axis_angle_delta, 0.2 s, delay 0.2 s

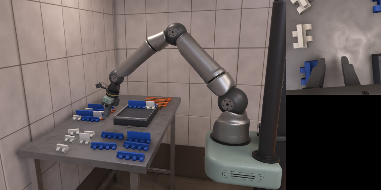R 656 -121 88, 32 -1 -95, -3 -100 0, 28. Base. Camera 149 1017 507, 25 -94 -24, -97 -25 -2

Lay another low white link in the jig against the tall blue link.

position: 4.6 6.7 -2.4; rotation: 0.07 1.00 0.00 3.4
base: 0.0 0.0 0.0
